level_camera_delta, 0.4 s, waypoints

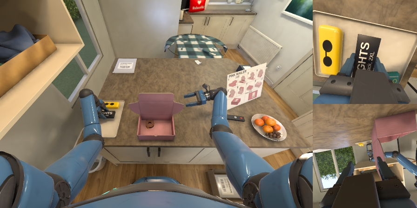R 215 611 516, -94 35 0, 0 0 -100, 70. L -392 723 473, 17 99 0, -1 0 -100, 57. Base. Head 0 52. Camera 1686, 0 78 62, 100 0 0

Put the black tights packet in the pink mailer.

R500500500500500500499 L500473500500499500491 B500500500
